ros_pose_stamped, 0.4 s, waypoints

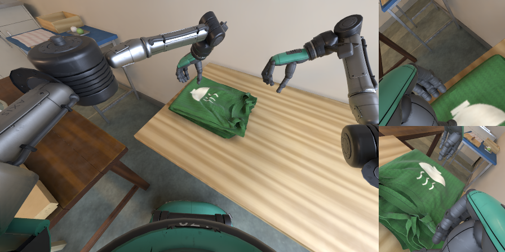R 593 -284 950, -7 17 -98, 32 94 14, 21, tips 35 0 123, 19 30 114, 5 42 119, -13 48 122, -27 50 109. L 635 17 932, 0 -12 -99, -57 -82 10, 46, tips 15 -16 125, 21 -77 126, 4 -78 125, -12 -78 121, -27 -80 109. Base. Head 3 46. Camera 143 4 1264, 58 4 -81, 5 -100 -1
right_pose: {position: {x: 0.5935, y: -0.2842, z: 0.9502}, orientation: {x: -0.157, y: -0.983, z: -0.078, w: 0.050}}
right_gripper: {position: 0.0211}
right_thumb: {thumb_x: 0.0354, thumb_y: 0.0003, thumb_z: 0.1230}
right_index: {index_x: 0.0190, index_y: 0.0303, index_z: 0.1135}
right_middle: {middle_x: 0.0045, middle_y: 0.0425, middle_z: 0.1189}
right_ring: {ring_x: -0.0130, ring_y: 0.0477, ring_z: 0.1221}
right_little: {little_x: -0.0272, little_y: 0.0498, little_z: 0.1094}
left_pose: {position: {x: 0.6354, y: 0.0170, z: 0.9324}, orientation: {x: 0.953, y: -0.295, z: 0.017, w: 0.060}}
left_gripper: {position: 0.0464}
left_thumb: {thumb_x: 0.0149, thumb_y: -0.0160, thumb_z: 0.1246}
left_index: {index_x: 0.0207, index_y: -0.0773, index_z: 0.1255}
left_middle: {middle_x: 0.0038, middle_y: -0.0775, middle_z: 0.1253}
left_ring: {ring_x: -0.0123, ring_y: -0.0780, ring_z: 0.1214}
left_little: {little_x: -0.0275, little_y: -0.0799, little_z: 0.1090}
base: {forward: 0.0000, left: 0.0000, turn_left: 0.000}
head: {pan: 0.051, tilt: 0.798}

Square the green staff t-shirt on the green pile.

right_pose: {position: {x: 0.5934, y: -0.2841, z: 0.9500}, orientation: {x: -0.156, y: -0.983, z: -0.078, w: 0.050}}
right_gripper: {position: 0.0213}
right_thumb: {thumb_x: 0.0355, thumb_y: -0.0004, thumb_z: 0.1230}
right_index: {index_x: 0.0187, index_y: 0.0301, index_z: 0.1132}
right_middle: {middle_x: 0.0046, middle_y: 0.0423, middle_z: 0.1188}
right_little: {little_x: -0.0271, little_y: 0.0497, little_z: 0.1094}
left_pose: {position: {x: 0.6667, y: 0.0428, z: 0.8916}, orientation: {x: 0.964, y: -0.259, z: 0.019, w: 0.059}}
left_gripper: {position: 0.0469}
left_thumb: {thumb_x: 0.0147, thumb_y: -0.0161, thumb_z: 0.1246}
left_index: {index_x: 0.0207, index_y: -0.0774, index_z: 0.1255}
left_middle: {middle_x: 0.0037, middle_y: -0.0777, middle_z: 0.1254}
left_ring: {ring_x: -0.0122, ring_y: -0.0778, ring_z: 0.1214}
left_little: {little_x: -0.0277, little_y: -0.0794, little_z: 0.1093}
